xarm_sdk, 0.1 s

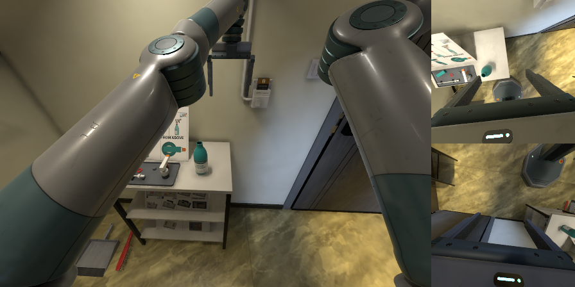R 504 -517 1247, 0 0 -100, 0 100 0, 128. L 725 -19 1191, 0 0 -100, 0 -100 0, 128. Base. Head 3 35. Camera 144 4 1360, 81 4 -58, 5 -100 0
right.set_servo_cartesian([504.1, -517.2, 1246.7, 180.0, -0.1, -180.0])
right.set_gripper_position(850)
left.set_servo_cartesian([725.2, -19.3, 1191.0, -180.0, 0.0, 0.0])
left.set_gripper_position(850)
base.move(0.0, 0.0, 0.0)
head.move(2.8, 35.4)

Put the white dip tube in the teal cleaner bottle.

right.set_servo_cartesian([504.1, -517.6, 1246.6, 179.9, -0.1, -180.0])
left.set_servo_cartesian([725.4, -20.0, 1191.1, -179.8, 0.2, 0.0])
base.move(-1.7, 46.8, 0.0)
